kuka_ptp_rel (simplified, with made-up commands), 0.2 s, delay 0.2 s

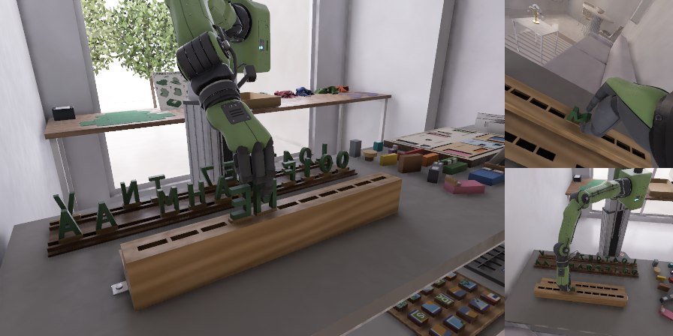R joints -61 112 55 22 143, 467 -674 132, 4 13 -99, 85 -52 -3, 14, tips 15 26 124, 15 67 126, 6 44 74, -10 40 65. Torso joints 682. Base. Camera 699 -1086 321, -48 82 -32, 87 50 -3

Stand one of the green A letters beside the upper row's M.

PTP_REL {A1 -0.01, A2 0.09, A3 -0.28, A4 0.27, A5 0.08}
GRIP(14.9)
SET_torso({t1 14.4})
